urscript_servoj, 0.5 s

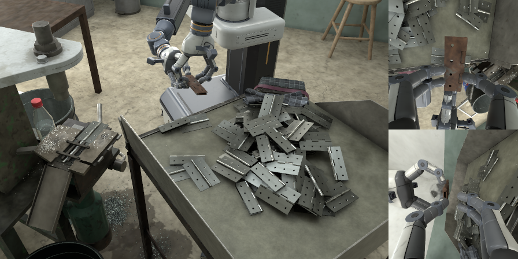R joints -52 80 208 101 -40 60, 428 561 147, -2 100 -1, 26 -1 -97, 15, tips 0 -17 145, 12 16 147, -12 16 146. L joints 52 105 146 6 -96 131, 429 615 166, 18 5 -98, 98 4 18, 28, tips 0 24 131, 12 -21 131, -12 -21 131. Torso joints 412. Camera 778 1414 731, -31 -70 -65, -91 40 0
servoj([-0.9038, 1.3941, 0.208, 1.7611, -0.7042, 1.0484]) # right
rq_move(224) # right
set_thumb([0.000, -0.017, 0.145]) # right
set_index([0.012, 0.016, 0.147]) # right
set_middle([-0.012, 0.016, 0.146]) # right
servoj([0.9109, 1.8304, 0.146, 0.1130, -1.6825, 2.2941]) # left
rq_move(199) # left
set_thumb([0.000, 0.024, 0.131]) # left
set_index([0.012, -0.021, 0.131]) # left
set_middle([-0.012, -0.021, 0.131]) # left
set_torso([0.412])

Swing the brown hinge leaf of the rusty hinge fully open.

servoj([-0.8948, 1.3871, 0.215, 1.7652, -0.7151, 0.7458]) # right
rq_move(222) # right
set_thumb([0.000, -0.018, 0.146]) # right
servoj([0.9091, 1.8317, 0.145, 0.1134, -1.6851, 2.2962]) # left
rq_move(228) # left
set_thumb([0.000, 0.004, 0.118]) # left
set_index([0.012, -0.005, 0.123]) # left
set_middle([-0.012, -0.005, 0.123]) # left
